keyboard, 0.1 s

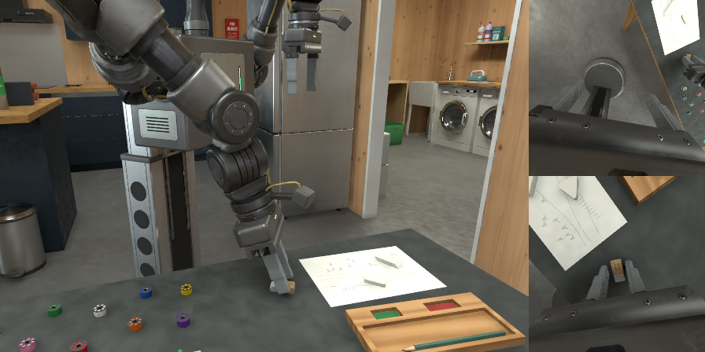R 29 339 528, 34 94 -6, -17 0 -99, 30. L 85 54 845, 0 100 0, -43 0 -90, 110. Camera 1161, 0 29 96, 100 1 0

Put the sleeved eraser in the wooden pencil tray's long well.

R> x17
